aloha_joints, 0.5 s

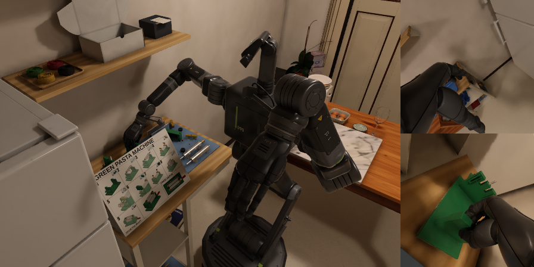R joints 98 110 -124 104 81 -25 -26, 300 -574 91, 7 -25 -97, 95 30 -1, 8, tips 17 37 124, 26 60 126, 5 61 126, -12 57 122, -27 60 109. L joints 113 36 -48 63 63 -114 17, 516 321 621, 0 0 -100, -100 0 0, 96, tips 15 12 123, 21 -106 124, 4 -106 125, -13 -107 122, -28 -104 102. Torso joints 362. Base. Camera 870 550 1090, -55 -58 -61, -72 69 -2
[1.979, 0.635, -0.837, 1.106, 1.098, -1.982, 0.296, 1.00, 0.015, 0.012, 0.123, 0.021, -0.106, 0.124, 0.004, -0.106, 0.125, -0.013, -0.107, 0.122, -0.028, -0.104, 0.102, 1.706, 1.919, -2.166, 1.823, 1.420, -0.441, -0.456, 0.08, 0.017, 0.037, 0.124, 0.026, 0.060, 0.126, 0.005, 0.061, 0.126, -0.012, 0.057, 0.122, -0.027, 0.060, 0.109, 0.362, 0.000, 0.000, 0.000]

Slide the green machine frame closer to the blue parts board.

[1.977, 0.640, -0.835, 1.111, 1.100, -1.983, 0.297, 1.00, 0.015, 0.012, 0.123, 0.021, -0.106, 0.124, 0.004, -0.106, 0.125, -0.013, -0.107, 0.122, -0.028, -0.104, 0.102, 1.707, 1.981, -2.146, 1.910, 1.234, -0.471, -0.250, 0.00, 0.020, 0.072, 0.105, 0.020, 0.038, 0.117, 0.005, 0.048, 0.120, -0.012, 0.053, 0.120, -0.027, 0.056, 0.108, 0.363, 0.000, 0.000, 0.000]
